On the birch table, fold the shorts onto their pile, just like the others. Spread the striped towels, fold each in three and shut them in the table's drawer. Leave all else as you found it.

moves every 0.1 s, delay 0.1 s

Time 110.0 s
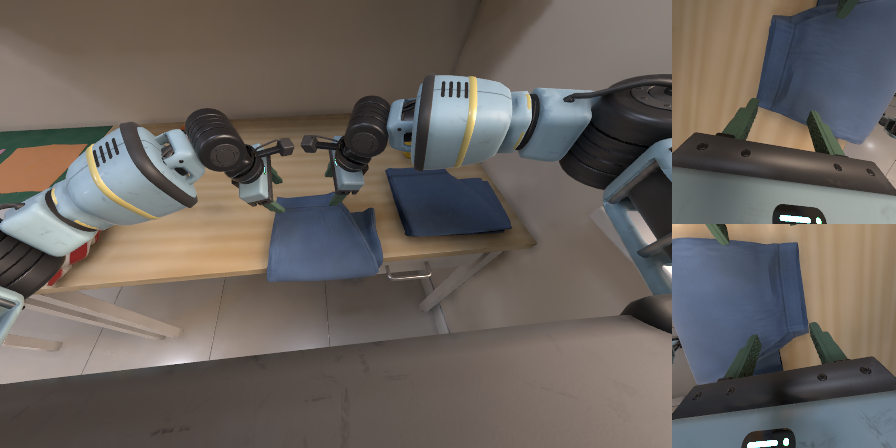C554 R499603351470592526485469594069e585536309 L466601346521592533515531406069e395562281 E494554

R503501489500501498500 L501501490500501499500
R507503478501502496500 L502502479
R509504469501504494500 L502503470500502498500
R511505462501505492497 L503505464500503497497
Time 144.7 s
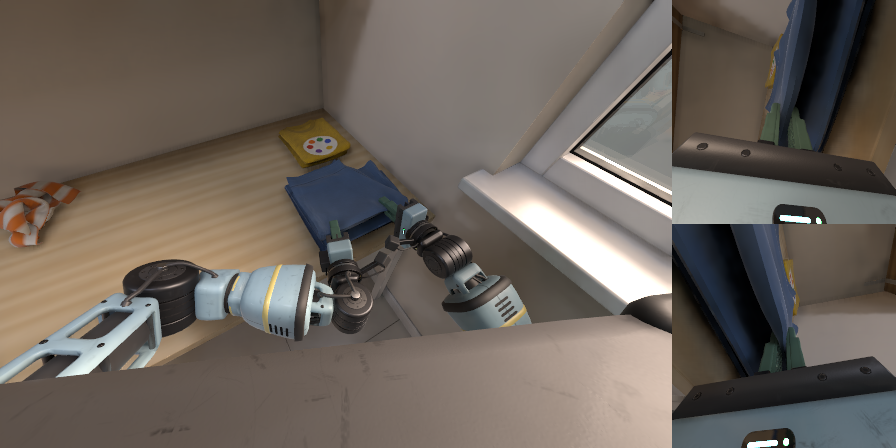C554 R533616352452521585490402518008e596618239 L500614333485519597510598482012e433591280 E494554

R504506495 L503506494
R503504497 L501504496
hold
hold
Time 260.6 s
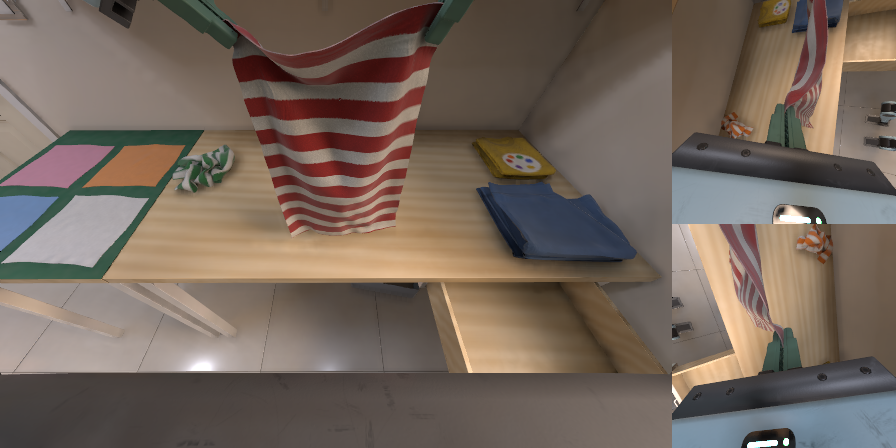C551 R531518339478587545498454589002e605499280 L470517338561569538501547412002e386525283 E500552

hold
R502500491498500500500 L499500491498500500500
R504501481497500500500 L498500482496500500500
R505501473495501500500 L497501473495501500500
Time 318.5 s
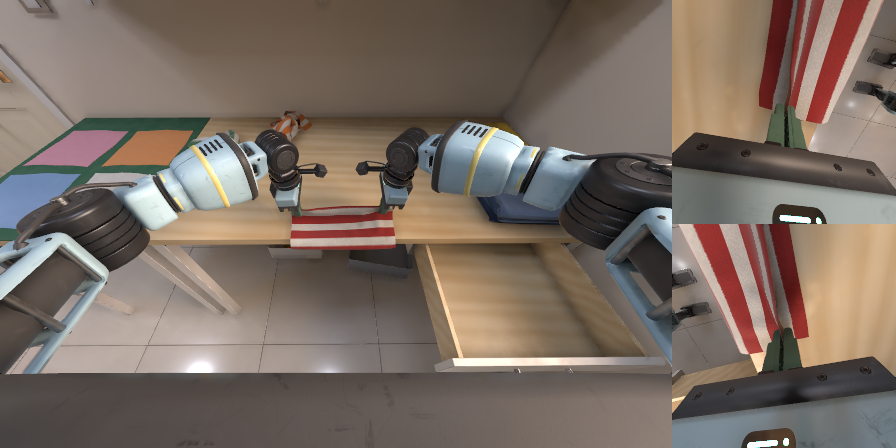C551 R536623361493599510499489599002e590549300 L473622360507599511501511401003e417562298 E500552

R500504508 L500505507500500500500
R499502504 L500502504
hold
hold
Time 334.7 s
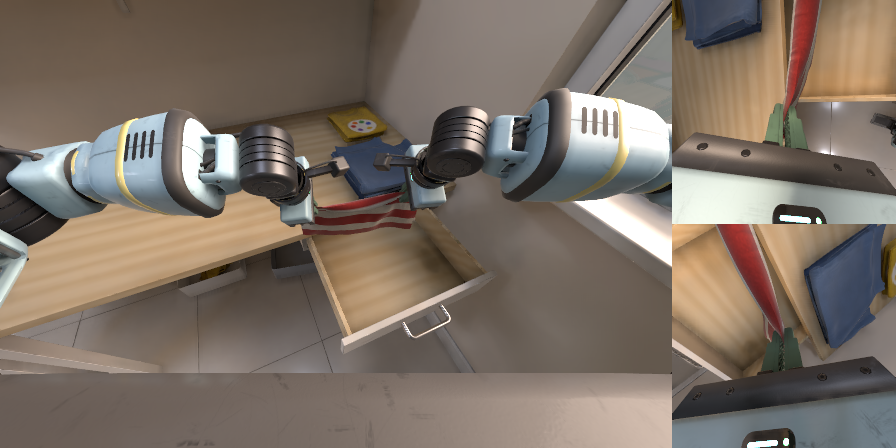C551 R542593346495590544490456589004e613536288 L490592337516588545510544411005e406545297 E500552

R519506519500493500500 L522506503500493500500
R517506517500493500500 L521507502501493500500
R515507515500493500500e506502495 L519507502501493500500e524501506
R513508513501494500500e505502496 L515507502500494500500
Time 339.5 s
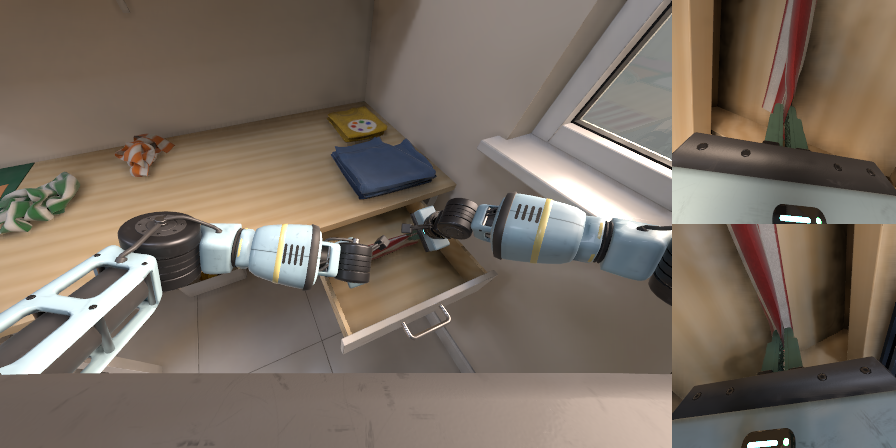C551 R561646352483590541466456583004e619561281 L511644331503588548533544417005e437574297 E500552

R504512490497500499500 L504511491497500499500
R504512490497500499500e499500501 L504512490496500498500
R504512491496500498500e498500502 L504512490496500498500
R503512492495500498500e497502502 L503512491495500498500
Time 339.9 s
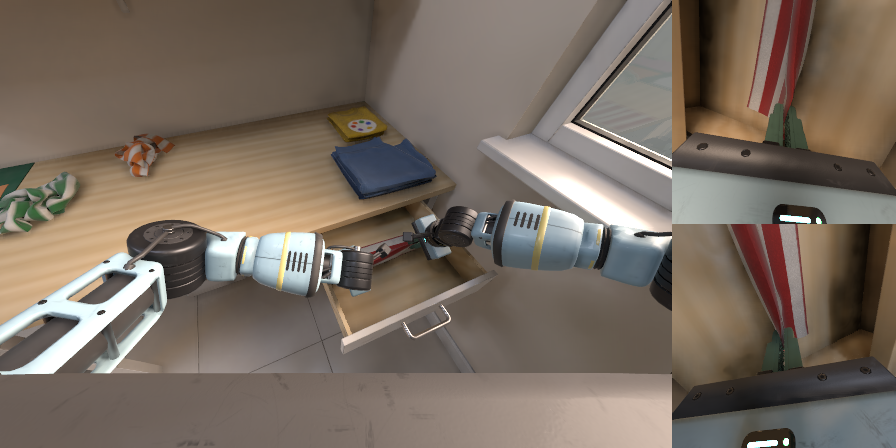C551 R562651348485592537466460585004e619562281 L513649326505590543534539415005e437578295 E500552

R504514491494500498500 L503513491494500498500
R504513491494500497500 L503513491494499498500
R503512491493500497500 L504512490494500497500e502504498
R503510492494500497500 L503510492494500497500
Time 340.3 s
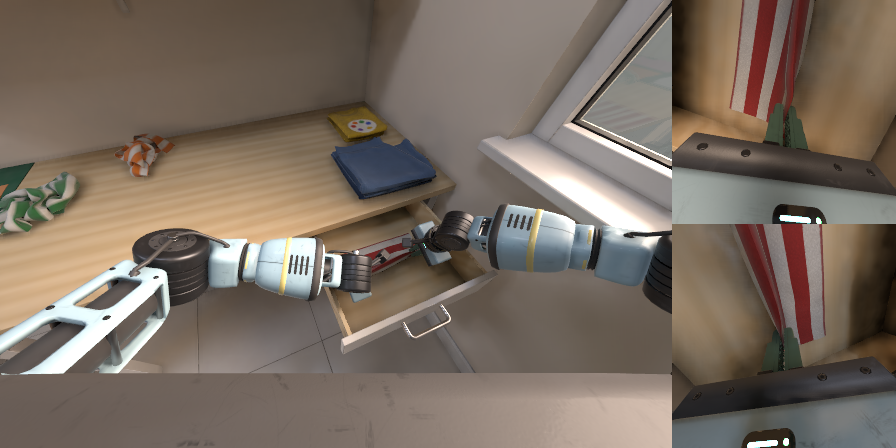C551 R564656344488595530464468588004e617563282 L514654323507593536536532412005e438580294 E500552

R502508494495500498500 L502507495495500498500
R502505496 L501504497497500499500
R501501499 L501501499
hold
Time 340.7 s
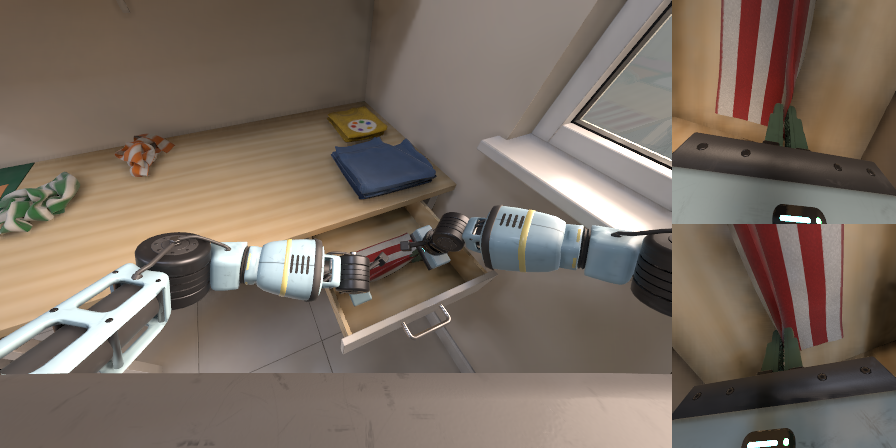C551 R565659342491597523464476590004e615564283 L515658320510595530537524410005e438581293 E500552

hold
hold
R501500499499500500505 L501500499499500500504
R501500498498500499517 L501500497498500500516
R502500496498500499500 L502500495498500499500
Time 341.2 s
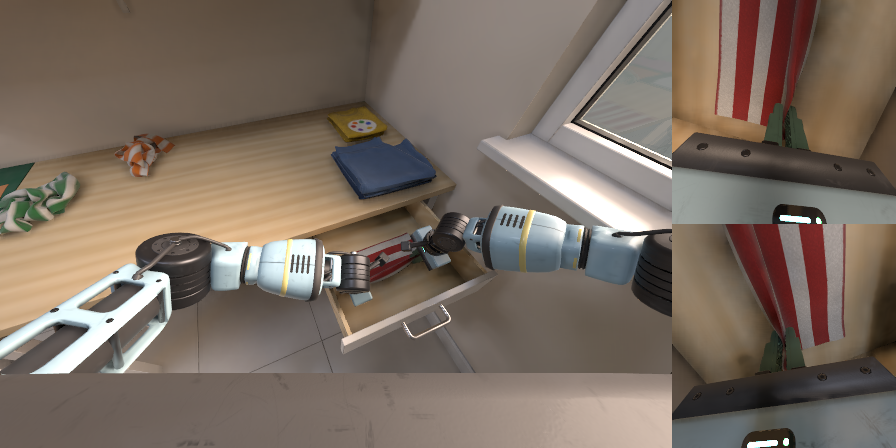C551 R565659341491597522464477590014e616564283 L516658320511595529537523410013e438581293 E500552

R502500494497500499513 L502501494497500498513
R503500493497500498500 L502501493497500499500
R503500493497500498510 L503500493497500499510
R504500492496500499500 L504500492496500498500
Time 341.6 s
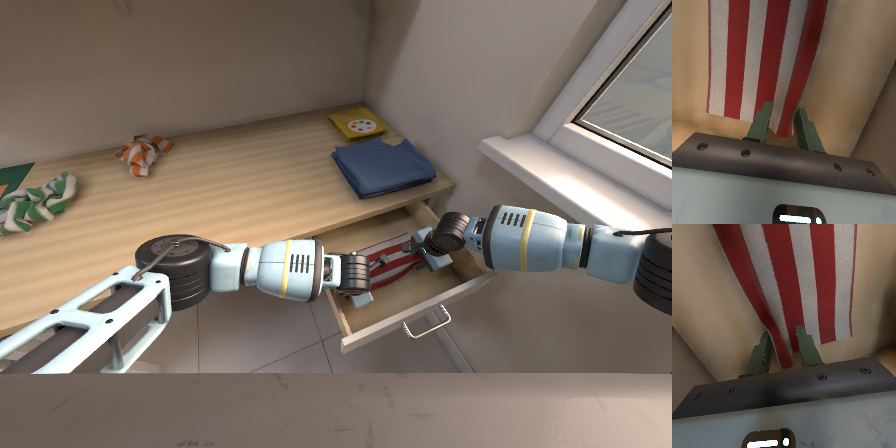C551 R566659338494598517463482591044e616564283 L517658317513596524537518409044e438582293 E500552

R504500491496500499500 L503500492496500498500
R503500490495500498500 L504500490495500498500
R504501488494500497500 L505500488494500498500
R504501488493500497500 L505501488494500498500
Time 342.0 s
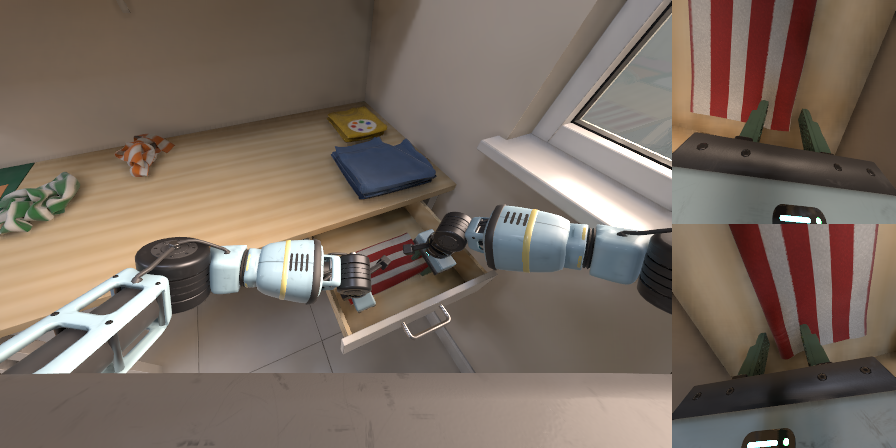C551 R568659334497599510463490592044e616563283 L519658312516597517538510408044e437583292 E500552

R505500488493500498500 L505500488493500497500
R504499491495499498500 L503499491494500497500
R502498494496500498500 L502498495496500499500
R500491497498500499500 L501492497
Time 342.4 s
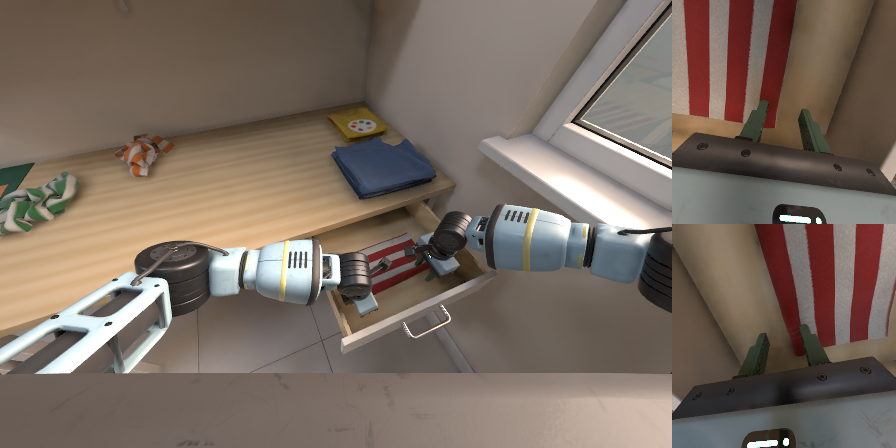C551 R570659330500600501462499593044e616563283 L520658308519598509538501407044e437584291 E500552

R501484499500500500500 L500484499501500500500
R501477500502500501500e509485497 L500477500
R500473499 L500474500502500501500e498485508
R500472500502500501500 L499473500502500501500e499483508
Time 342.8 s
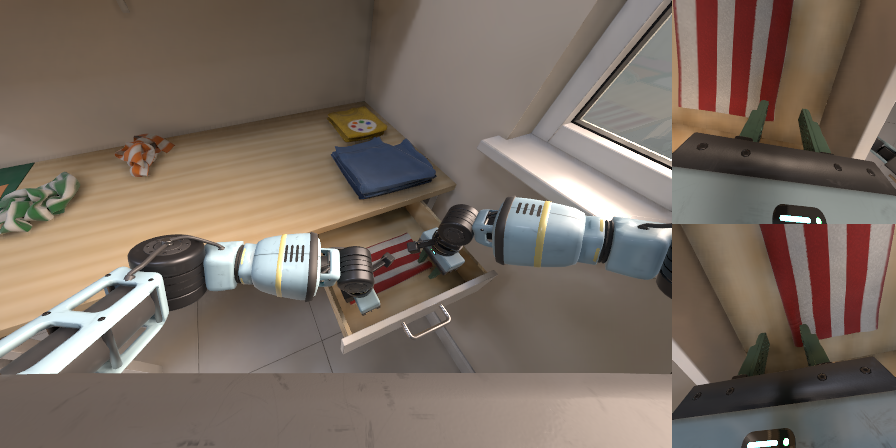C551 R570651329499600503462497593044e618559282 L520650308519598510538502407044e436582293 E500552

R500474501502500501500 L499473501502500501500
R499473503503500501500 L499473503503500502500
R499473503504500502500 L499473504504500502500
R498471505504500502500 L499471505504500502500
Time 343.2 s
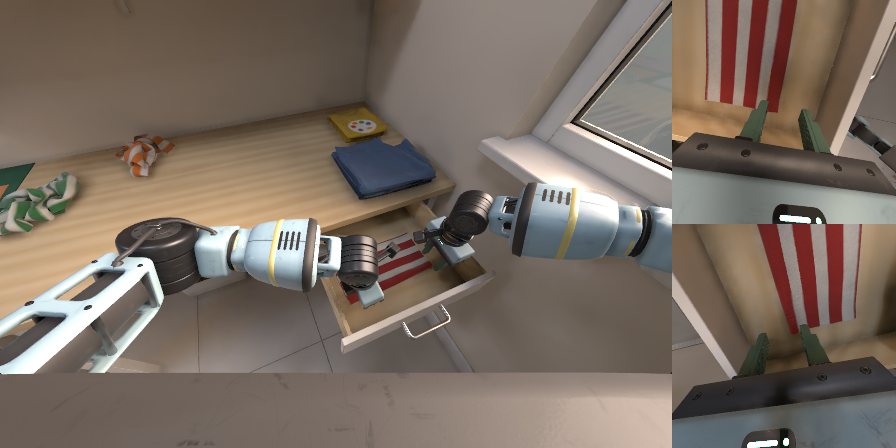C551 R570639330498600507462493592044e622553280 L520638309516598514538507408044e435575296 E500552

R498470506504500501500 L497470507504500502500
R497468508504500501500 L497469508504500501500
R497470508504500502500 L496469509504500501500
R497474507503500502500 L497473507503500502500e500481506
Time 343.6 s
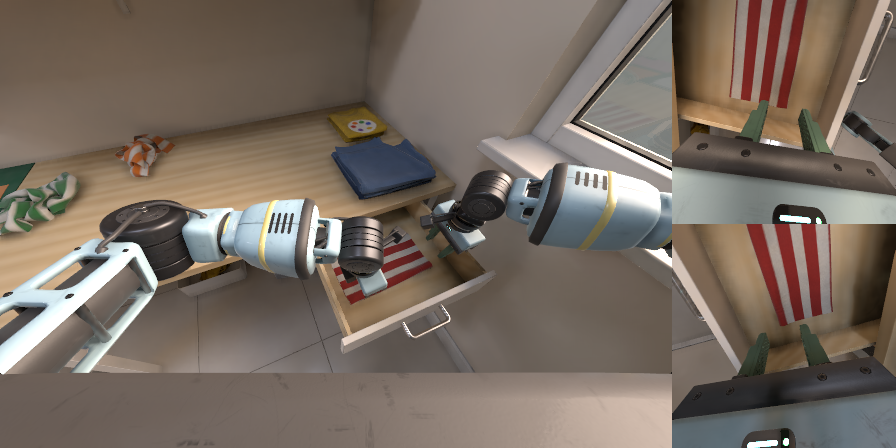C551 R569626333495599513463486592044e626548278 L519625312514597521538514408044e435569299 E500552

R497480505502500501500 L498480506502500502500
R499489503 L499490503
R500497501 L499497501501500500500
hold
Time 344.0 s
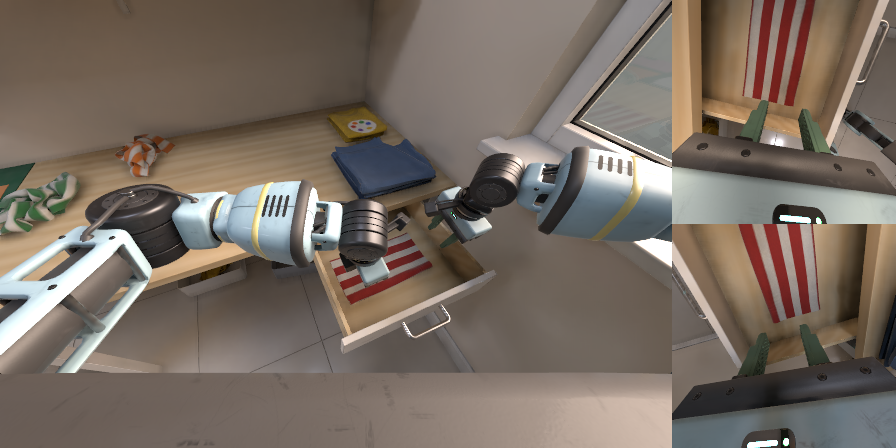C551 R568619335494599516463483591044e627545277 L518617314513596523537517409044e435562301 E500552

hold
R499497499501501501500e501496499 L493497500501502500500
R498494498502502501500e503495497 L484493500502503500500
R497491497503503502500e505496495 L475490500503504499500
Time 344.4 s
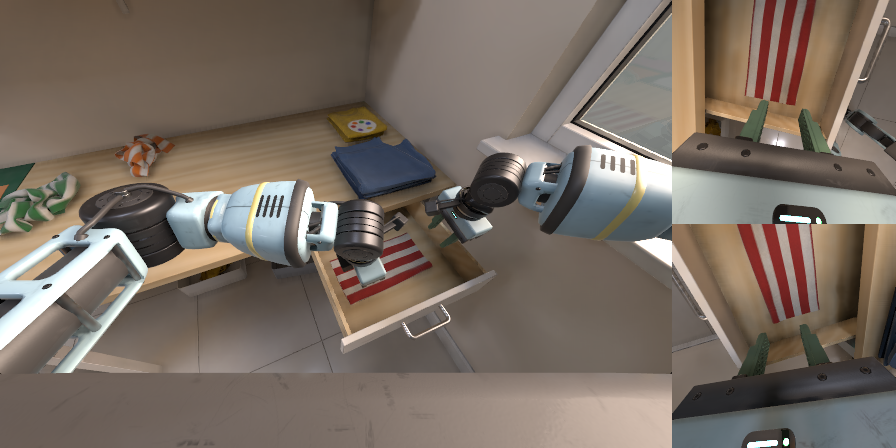C551 R567618335493598517464482592044e627544277 L516616314513596525536519408044e433562301 E500552

R497489496503504503500 L469488501503505499503
R497487496503505503500 L467486501503506499500
R497487496503505502500 L467485501504506499500
R497488496503505502500 L467486500504506500500e463486491
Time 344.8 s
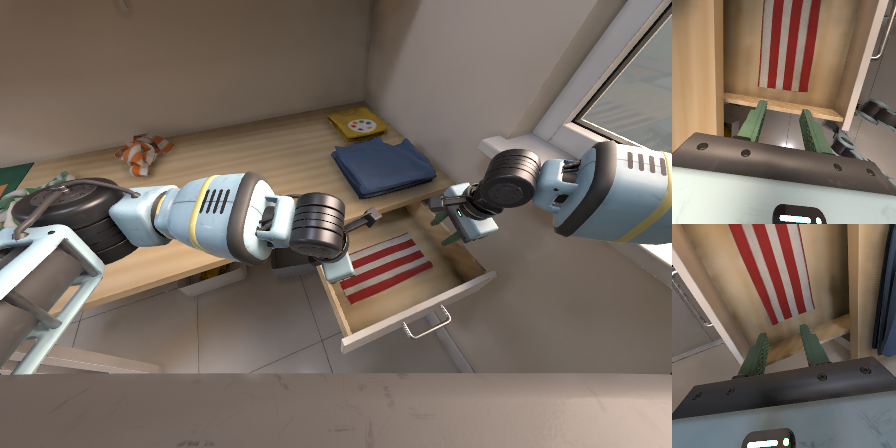C551 R566612333491597522471476593044e629542274 L502610314517594528529523407047e419559299 E500552

R497488496503505503500 L467487500504506500500
R497488496503504503500 L467486500504506500500
R497488496503504502500 L467486500503505499500
R497488496503505502500 L468486501503505499500
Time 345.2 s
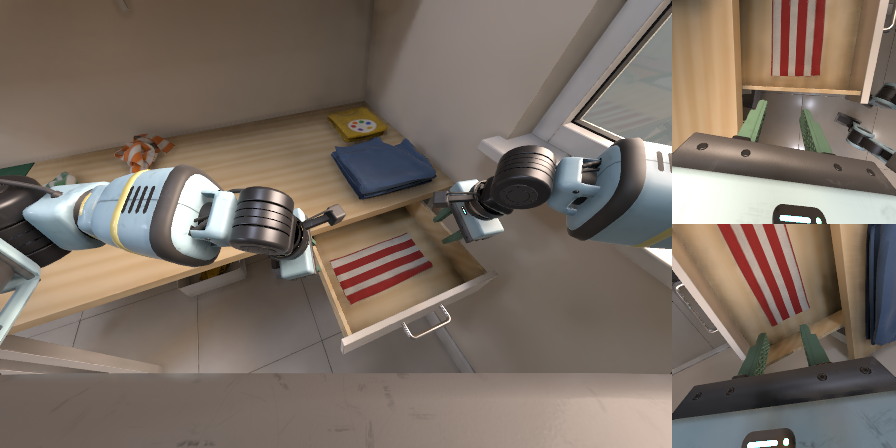C551 R565607331489595528478471593044e631541271 L488604314520592533520529406047e402554294 E500552

R497488496503505503500 L467487501504506500500
R497488496503505503500 L467486500504506500500
R497488496504504503500 L467486500504506499503
R497488496504504502500 L467486500504506499500
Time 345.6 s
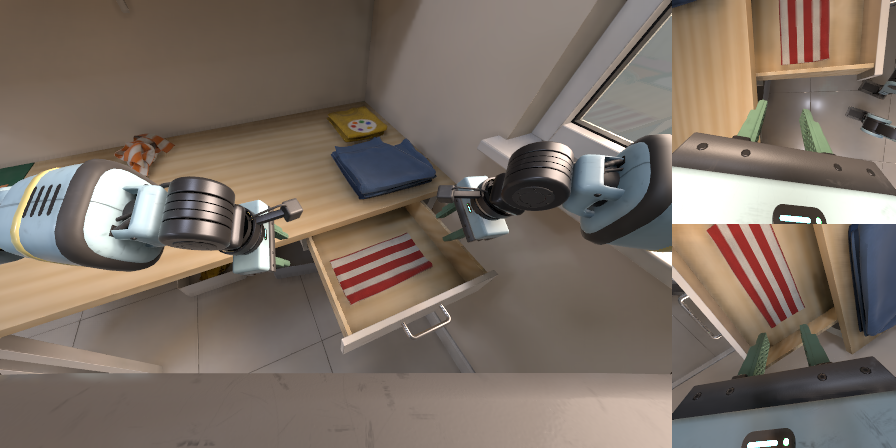C551 R563601330487593533487465593044e633540269 L473598314524590536512534407047e386550284 E500552

R497488496503505502500 L468486500503505499500e469488468
R497488496503505503500 L468486501503505499500
R497488496503505503500 L469487501504506500500
R498490497502504502500 L474489500503505500500
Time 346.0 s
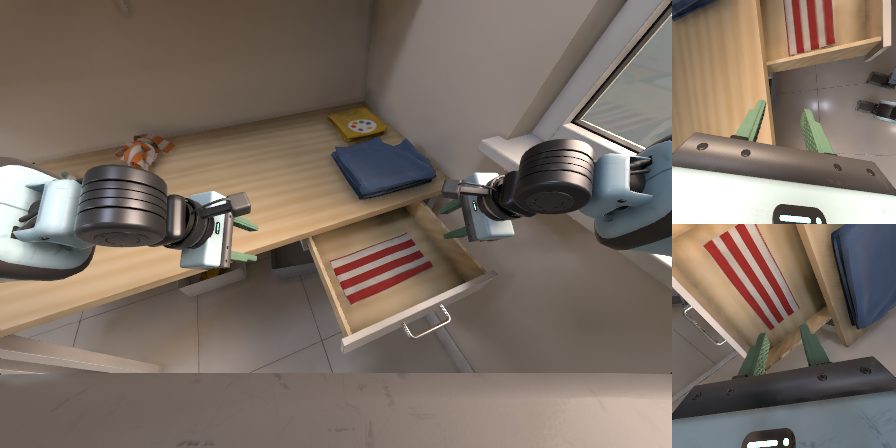C551 R562596328486591539495460591044e635539266 L458591314529587539505539408050e372545269 E500552

R498493498502502501500 L481492500502503500500
R499497499501501501500 L490495500
L497499500
L500501500500500500500
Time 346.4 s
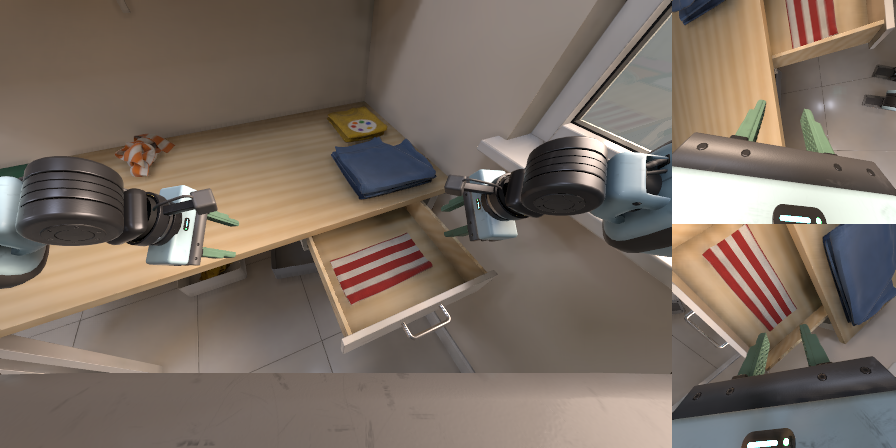C551 R561593327486590542499458591044e635538265 L452588313530586540501542409050e365544259 E500552

R500500500
L500500500
B501501501
B502504501
B502506502
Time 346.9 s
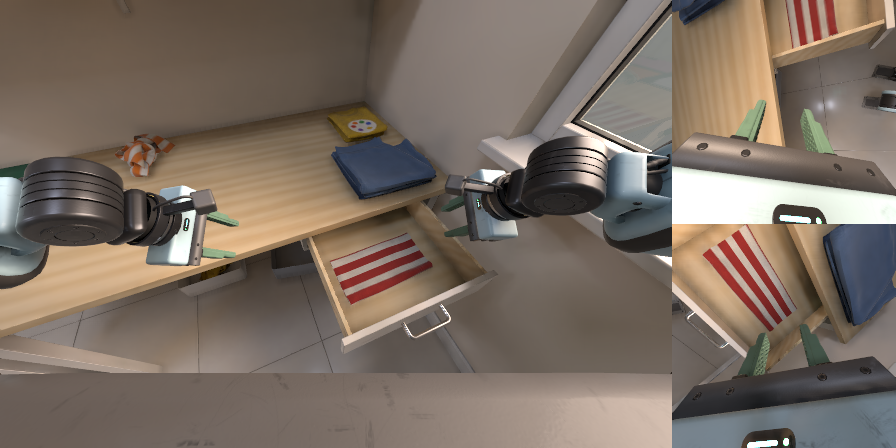C551 R561593327485590542499458591044e635538266 L451588314530586541501542409050e365544259 E500552

B503509503
L499500500 B505511505
B506513505
B507516506
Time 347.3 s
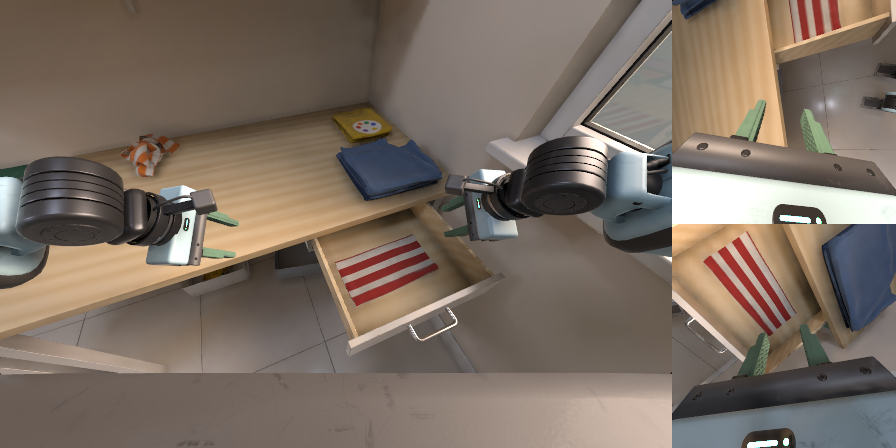C551 R561593327485590542499458591044e635539266 L451588314530586541501542409050e365544259 E500552

B508518507
B509520508
B510522508
B511524509
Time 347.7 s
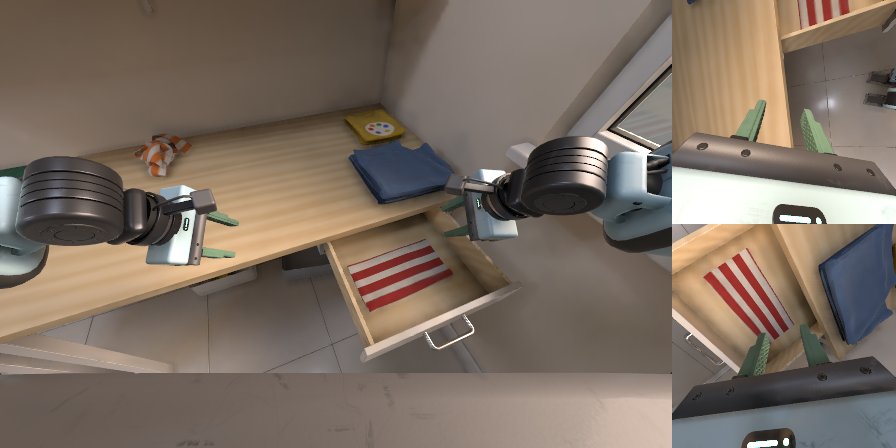C551 R561593327485590542499458591044e635538265 L451588314530586541501542409050e365544259 E500552

B511526510
B512528511
B513530512
B514532512
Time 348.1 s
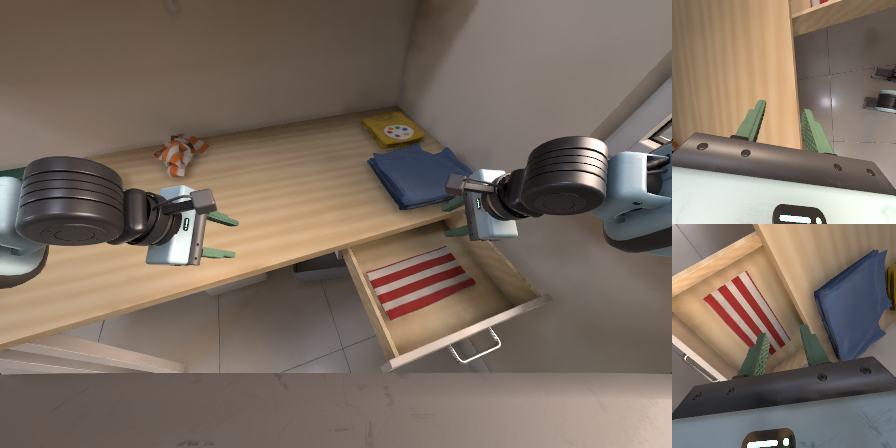C551 R561593327485590542499458591044e635538265 L451588314530586541501542409050e365544259 E500552

B514533512
B515534513
B515535514
B516536514
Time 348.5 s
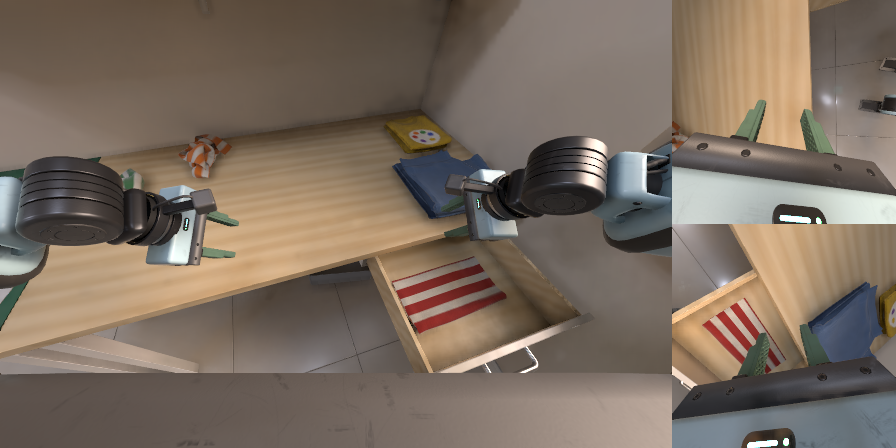C551 R561593327485590542499458591044e635538265 L451588314530586541501542409050e365544259 E500552

B516537514
B517538515
B517539515
B517539515
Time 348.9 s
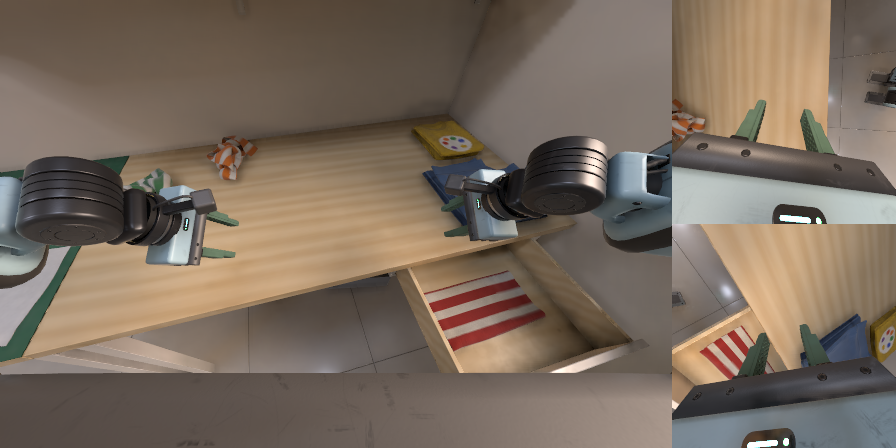C551 R561593327486590542499458591044e635538265 L451588314530586541501542409050e365544259 E500552

B517539515
B517540515
B517540515
B517539515
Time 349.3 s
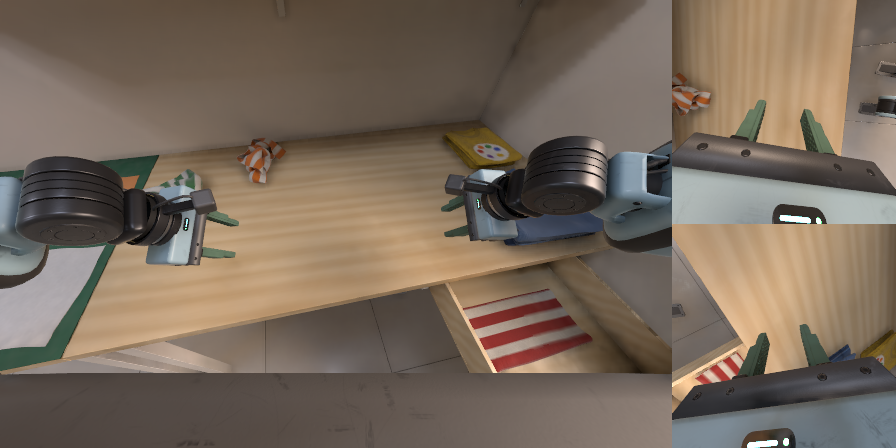C551 R561593327486590542499458591044e635538265 L451588314530586540501542409050e365544259 E500552

B517538515
B516538515
B516538514
B516537514
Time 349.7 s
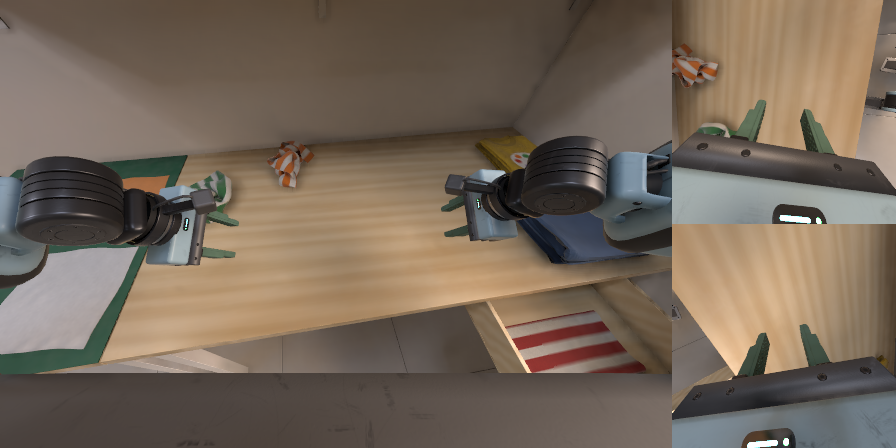C551 R561593327486590541499458591044e635538265 L451588314530586540501542409050e365544259 E500552

B516537514
B515535514
B515534513
B514533512
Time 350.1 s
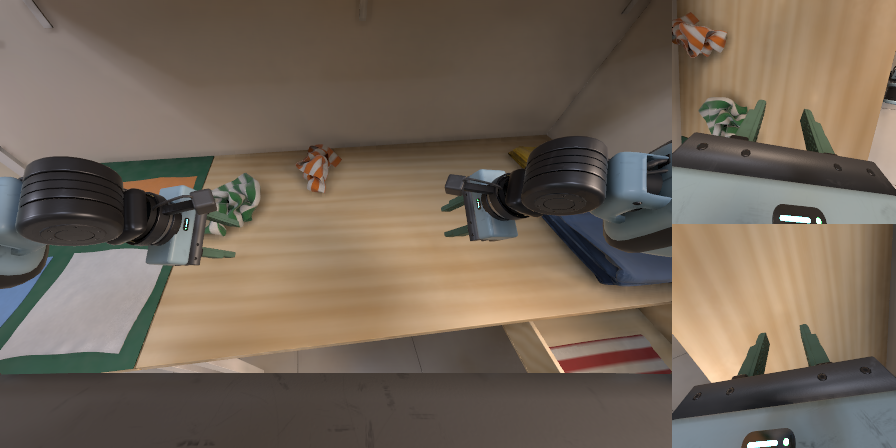C552 R561593327486590541499458591044e636538265 L452588313530586540501542409050e365544259 E500552

B513531512
B513529512
B513527511
B511525509
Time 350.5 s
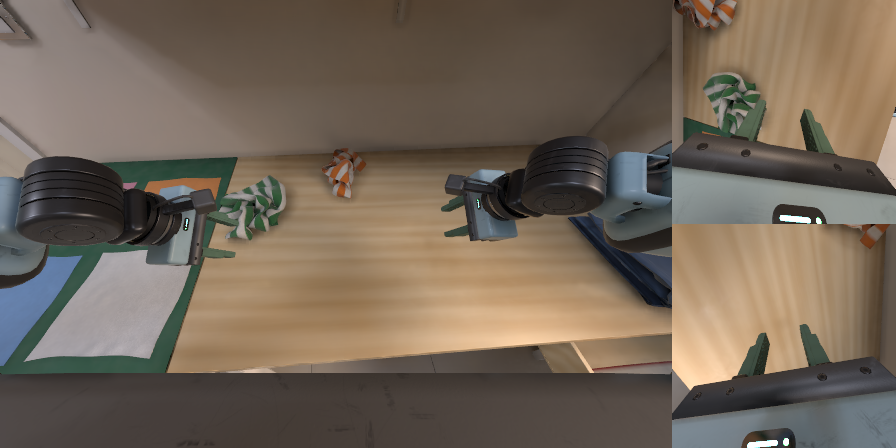C551 R561593327486590542499458591044e636538265 L451588314530586540501542409050e365544259 E500552

B510524509
B510522509
B509520508
B508518506
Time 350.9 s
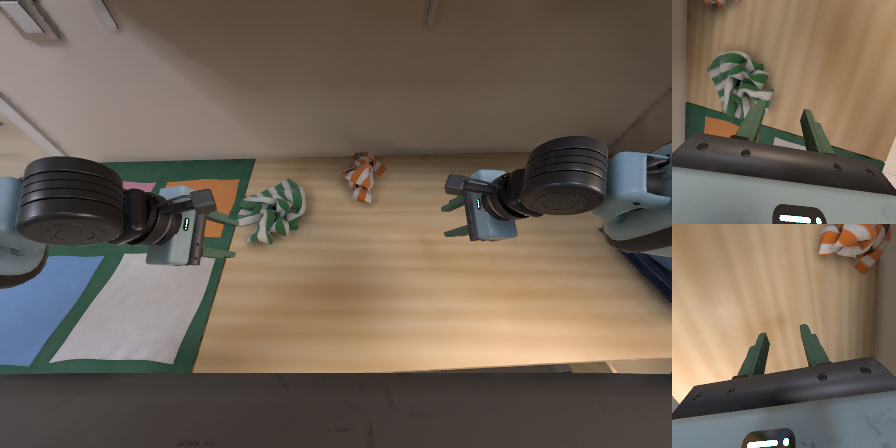C551 R561593327486590542499458591044e636538266 L451588314530586541501542409050e365544259 E500552

B507515505
B505513505
B504510505
B504508503
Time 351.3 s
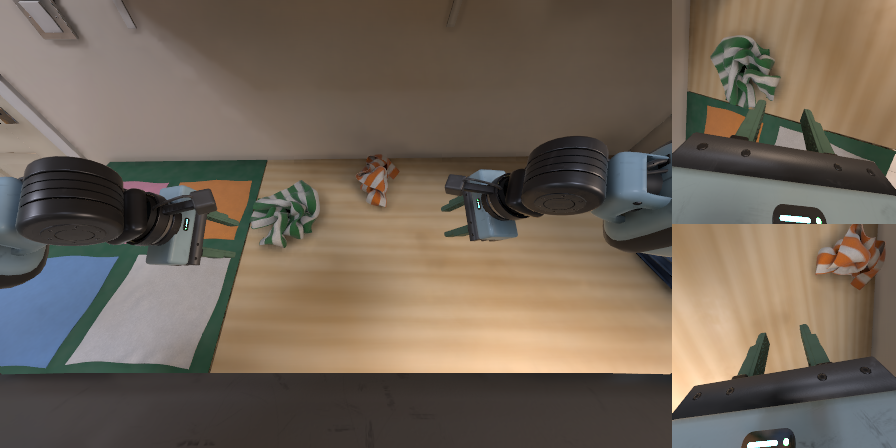C551 R561593327486590542499458591044e636538265 L451588314530586540501542409050e365544259 E500552

B503506502
hold
hold
hold
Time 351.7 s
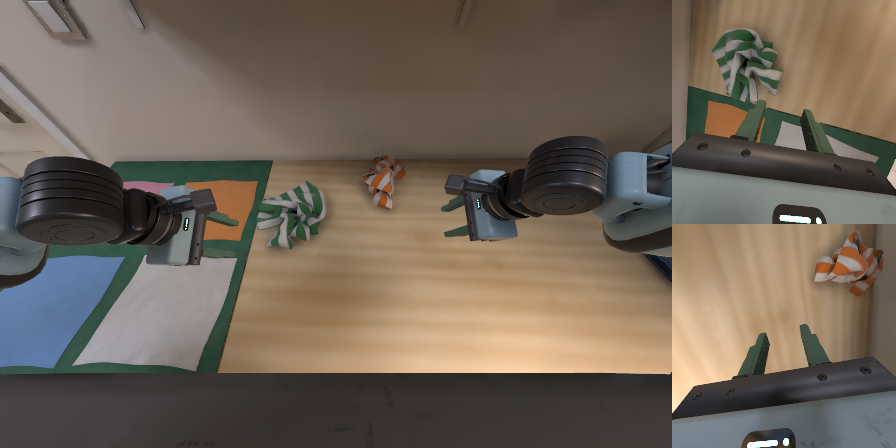C552 R561593327486590542499458591044e636538265 L452588314530586540501542409050e366544259 E500552

hold
hold
hold
hold
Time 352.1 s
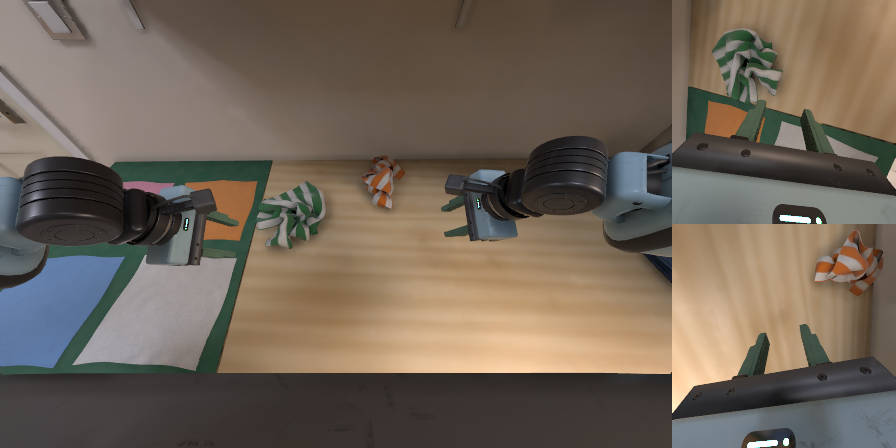C551 R561593327486590542499458591044e635538265 L451588314530586540501542409050e365544259 E500552

hold
hold
B500502500
B500505500
B500508500
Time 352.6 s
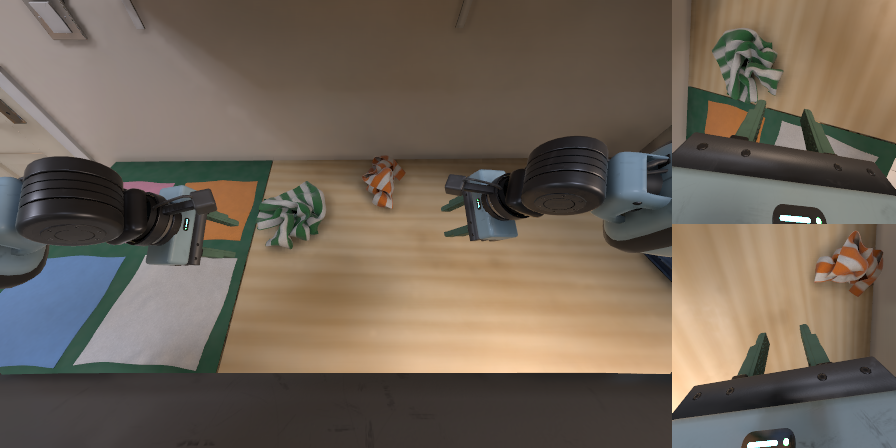C551 R561593327485590542499458591044e635538265 L451588314530586540501542409050e365544259 E500552

B500508500
B500507500
B500504500
hold
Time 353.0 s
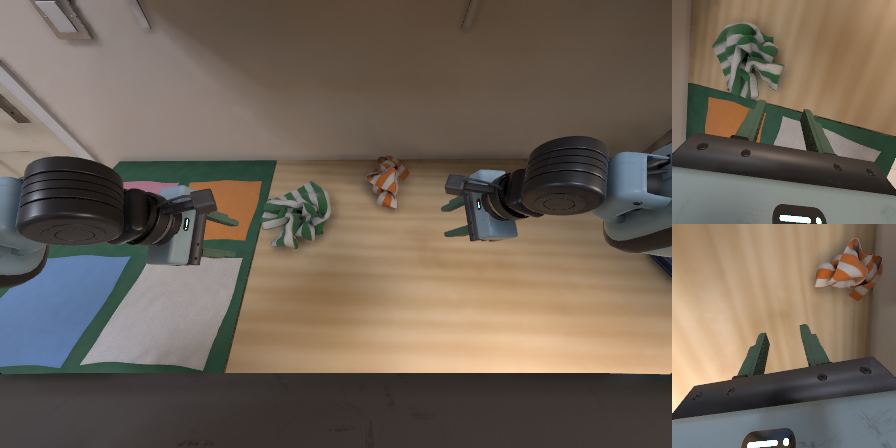C551 R561593327486590542499458591044e636538265 L452588314530586540501542409050e366544259 E500552

hold
hold
hold
hold
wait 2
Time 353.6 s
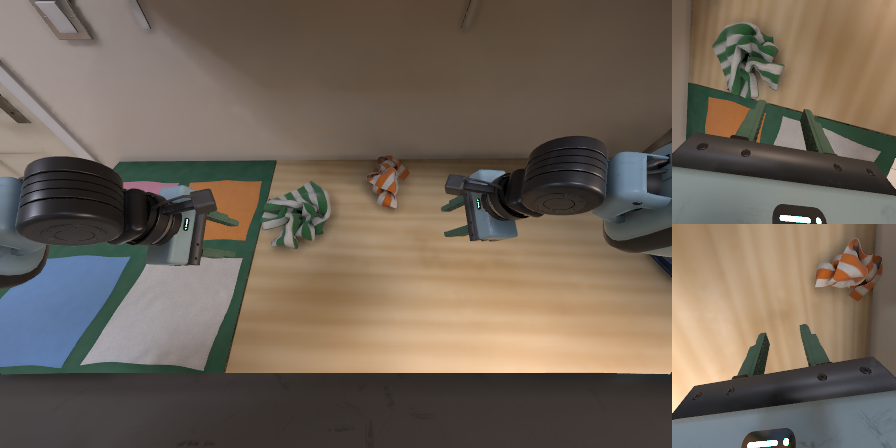C551 R561593327486590542499458591044e635538265 L451588314530586540501542409050e365544259 E500552

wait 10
R492500501500502501500 L494500502
R484501502499505502500 L488500505499499500500
R476501503498508503500 L481501507498498499500
R470502504498510504500 L478501509497498499500
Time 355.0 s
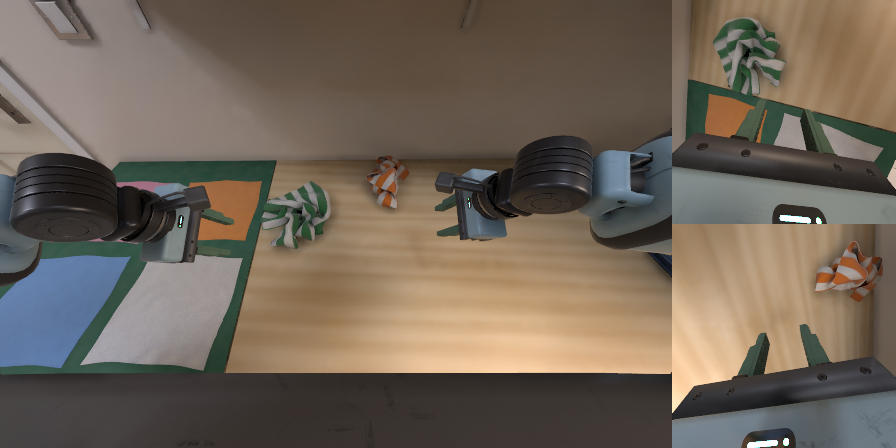C551 R556594328486590541505459591044e633539269 L448588315530587540502541409050e364544257 E500552

R468502504499511505500 L477500510497498499500
R468503503499511505500 L478500510497498499500
R468503503498510504500e475500525 L479501509498498499500
R468503504498510504500e473499524 L480501509498498499500
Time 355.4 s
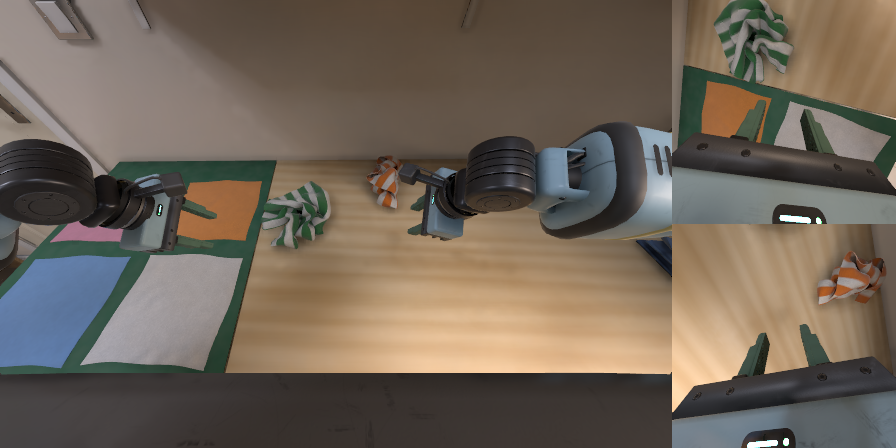C551 R542595329486590542522462590044e624540280 L438589319530588537505537407050e362544251 E500552

R468502504498511505500 L481501510497498499500
R469503504498511505500 L483501510497498499500
R469504504499510504500 L484502510497498499500
R468504503499510504500 L485501510498498499500
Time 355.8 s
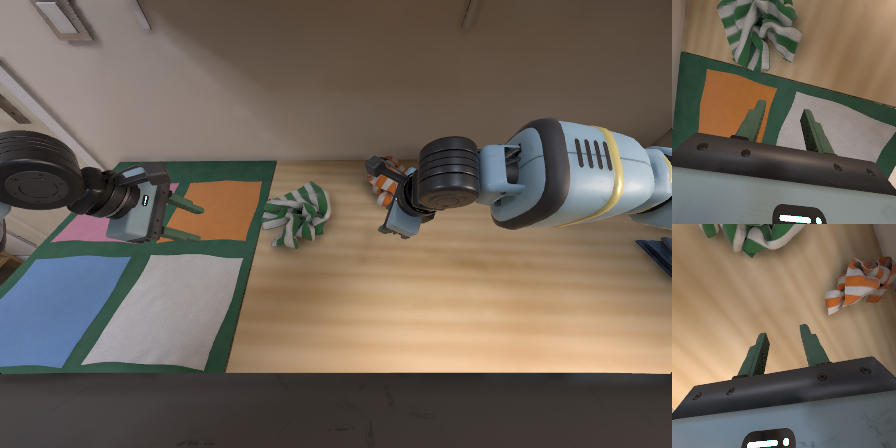C551 R528596331487590541539467586044e612541290 L430589323531589534509533406050e361543249 E500552

R468504503498511505500 L487501509498497499500
R468503504498512505500e470504515 L488502509497497499500
R468504504498512505500e468503514 L489502510497497499500
R468504504498512505500 L490501511497497499500
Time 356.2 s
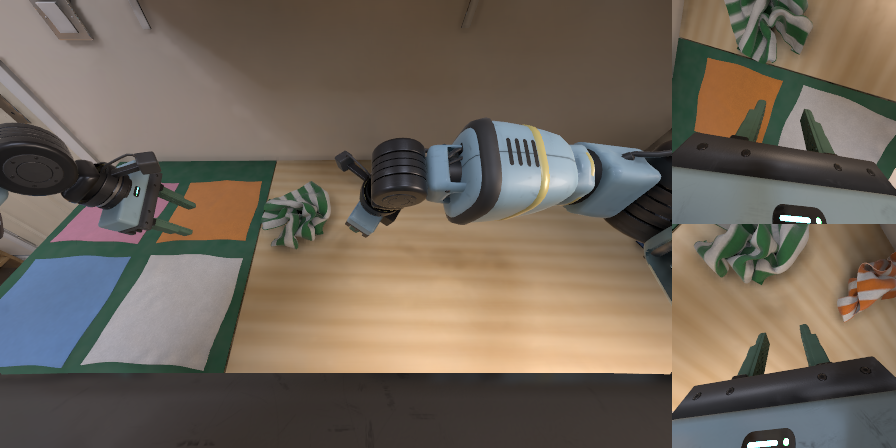C551 R514598333488591541556472578044e598543297 L424590327531590531513529405050e361544249 E500552

R467504503498511506500 L491501511497497499500
R467505503498511506500 L491502511497497499500
R468505504499512505500 L491503511497497499500
R468505504499512505500 L492503511497497499500
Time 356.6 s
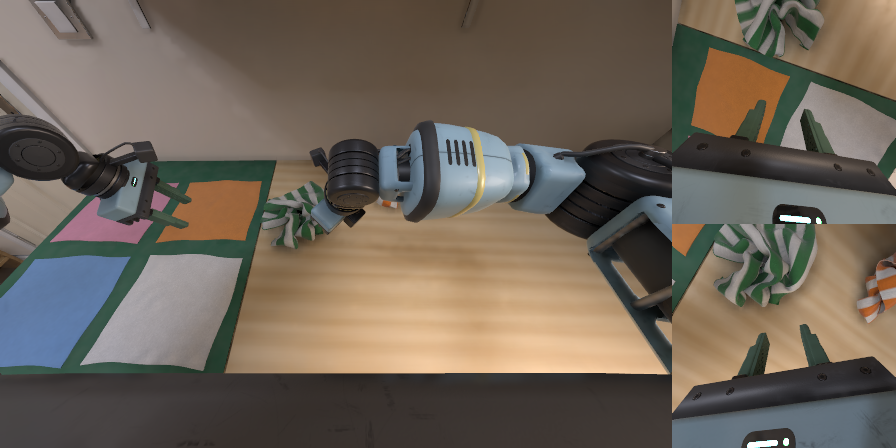C551 R497600334488591540573481565044e580547302 L419591333531591528519523405050e362544252 E500552

R468506504498512505500e467506504 L493503511497497499500
R468507503498512505500e468505502 L494502511498497499500
R469508503498512505500e469507501 L495503510498497499500
R470508503498512506500 L496503510497497499500e504498509
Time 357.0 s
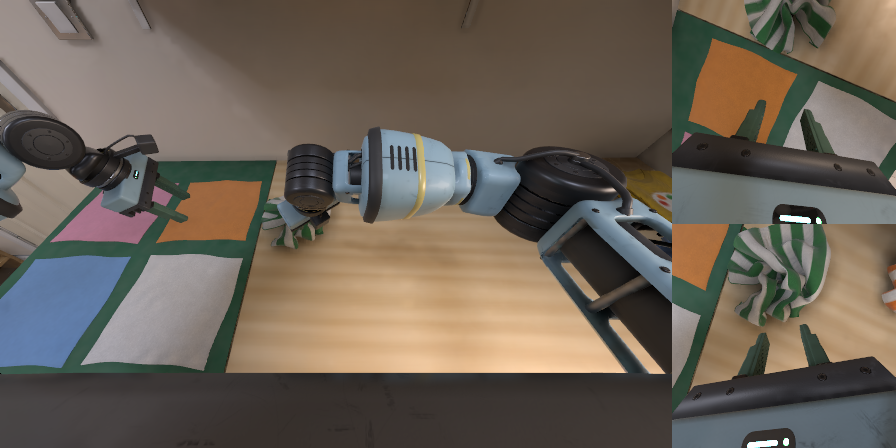C551 R483603336489591539585489551044e566550304 L416592338532591526523519405050e364545255 E500551

R471509503499511505500 L496502510497497499500
R471509503499510504500 L497501510497497499500
R472513502499508504500 L498504508497497499500
R473516502499506503500 L498503508497498499497
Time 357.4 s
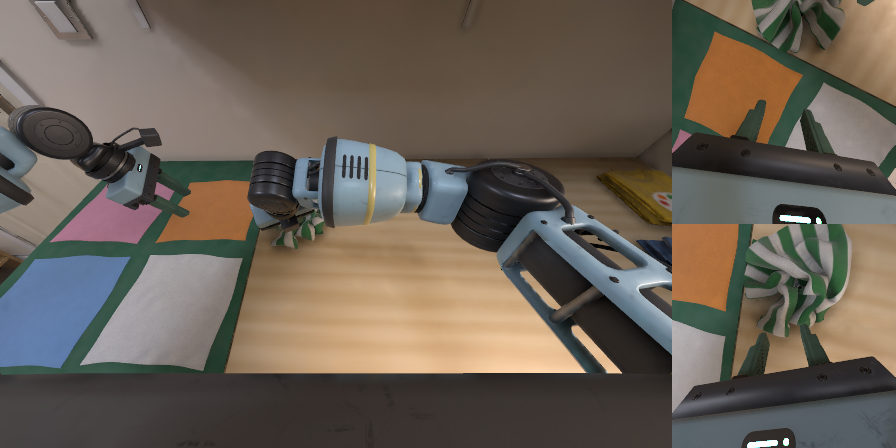C551 R472607337489591539592495538044e555553303 L415593341532592523527514405050e365544259 E500552

R474519501499505503500 L499503508497498499500
R475520501500505503500 L500503507497498499500
R480518501500504502500 L500502506498498500500
R486514500499503501500 L500501505499498500500
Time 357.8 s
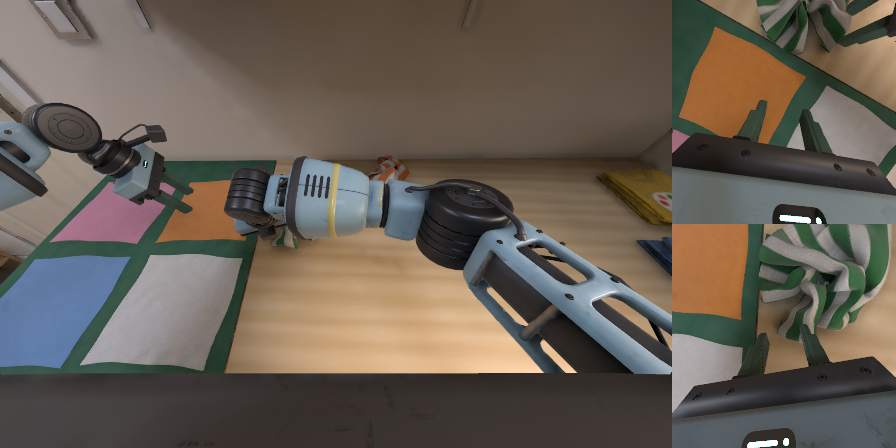C551 R461615337488591539595499531044e543559299 L414594345533592520530510405047e367545262 E500552

R493507500
R497502500
L500500500
hold
